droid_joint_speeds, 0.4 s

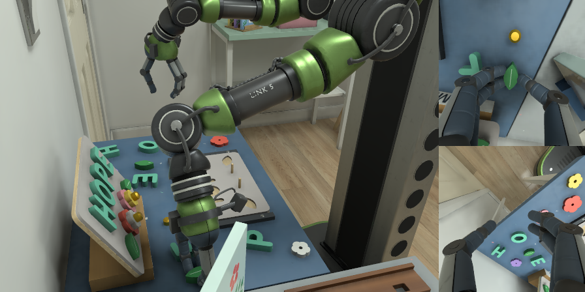R joints 4 -10 107 -28 -67 -133, 447 -291 883, 0 0 -100, -69 72 0, 50, tips 0 -34 145, 12 33 147, -12 33 147. L joints -5 20 53 -40 -80 -75, 560 251 779, 0 0 -100, -1 100 0, 16, tips 0 16 145, 12 -17 147, -12 -16 146. Torso joints 738. Base. Camera 709 667 1268, -35 -79 -50, -91 41 0

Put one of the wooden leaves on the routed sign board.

[0.00, 0.00, 0.00, 0.00, 0.00, 0.00, 0.60, 0.000, 0.000, 0.000, 0.000, 0.000, 0.000, 0.000, 0.000, 0.000, -0.18, -0.50, 0.83, 0.00, 0.13, -0.69, 0.99, 0.000, 0.000, 0.000, 0.000, 0.003, 0.000, 0.000, 0.000, 0.000, 0.000, 0.000, 0.000, 0.000]
